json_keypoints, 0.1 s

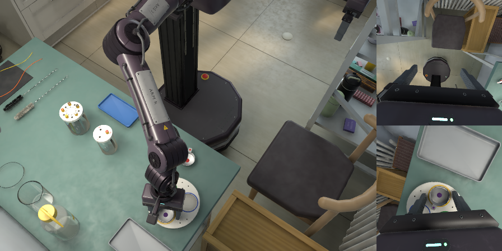R 379 -719 875, 8 -15 -99, -90 -44 -1, 66. L 532 -7 1146, 0 0 -100, 0 -100 0, 110. Camera 603 -897 1853, -30 41 -86, 81 59 -1
{"right": {"points": [368.9, -700.7, 992.9, 417.1, -699.8, 874.8, 340.1, -737.8, 874.4]}, "left": {"points": [531.9, -7.1, 1266.0, 531.6, -71.8, 1145.9, 531.8, 58.2, 1146.2]}}

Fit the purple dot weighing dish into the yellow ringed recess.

{"right": {"points": [368.8, -700.5, 994.1, 418.3, -699.1, 876.2, 338.7, -738.3, 875.6]}, "left": {"points": [531.8, -6.8, 1266.2, 531.6, -71.7, 1146.2, 531.8, 58.3, 1146.3]}}
